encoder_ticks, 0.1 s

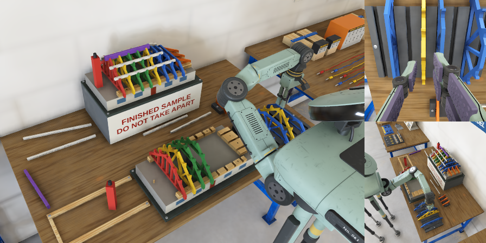R joints -3 112 80 94 67 98 85, 557 -374 171, 0 1 -100, 1 100 1, 24. Torso joints 615. Base. Camera -60 701 1062, 57 -46 -68, -58 -81 7
2018,3322,2953,3122,2809,3168,3015,24,615,0,0,2048

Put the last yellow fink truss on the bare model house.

2018,3311,2964,3133,2823,3151,3009,24,615,0,0,2048
